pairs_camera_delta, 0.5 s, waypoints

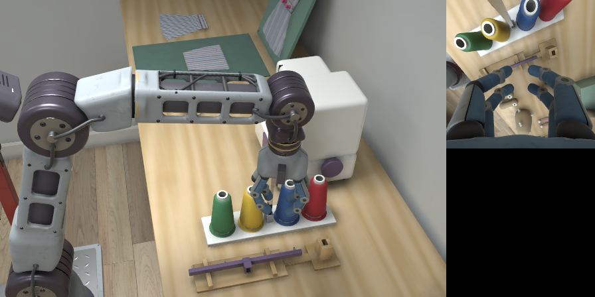R 112 107 1025, 1 75 66, 99 9 -12, 25, tips 18 -21 146, 18 20 146, -18 21 146, -18 -21 146. Camera 944, -1 -75 -66

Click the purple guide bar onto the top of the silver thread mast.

position x=-29 y=+60 z=-5 rotation rx=+0.4 ry=+22.8 rz=+20.2 grip=+1 thumb thumb_x=+0 thumb_y=+0 thumb_z=+0 index index_x=+0 index_y=+0 index_z=+0 middle middle_x=+0 middle_y=+1 middle_z=+0 ring ring_x=+0 ring_y=-1 ring_z=+0
